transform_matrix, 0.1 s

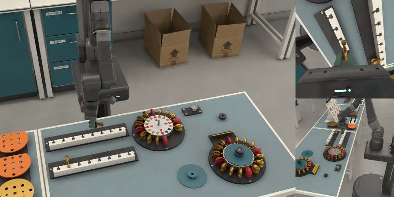R 456 -106 96, 0 -1 -100, 96 -28 0, 14. Base. Camera 1700 -256 1313, -72 23 -65, 27 96 3
matrix: 0.277 0.961 -0.002 0.456 0.961 -0.277 -0.013 -0.106 -0.013 0.002 -1.000 0.096; gripper: 0.014
base: 0.000 0.000 0.000

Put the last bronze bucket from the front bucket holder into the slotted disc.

matrix: -0.173 0.985 -0.001 0.470 0.985 0.173 -0.004 -0.044 -0.004 -0.002 -1.000 0.096; gripper: 0.000
